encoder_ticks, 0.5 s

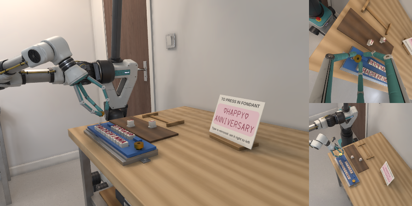R joints 122 89 -90 122 -64 77 -151, 469 -237 86, 19 48 -86, 98 2 22, 27, tips 0 -22 200, 15 9 199, -19 11 200. Torso joints 144. Camera 1302 -502 268, -84 52 -19, 53 85 -4
3437,3060,1022,3433,1316,2923,334,27,0,-22,200,15,9,199,-19,11,200,144

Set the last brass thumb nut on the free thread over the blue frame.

3416,3079,1013,3436,1307,2910,296,25,0,-20,200,15,8,199,-17,9,199,144
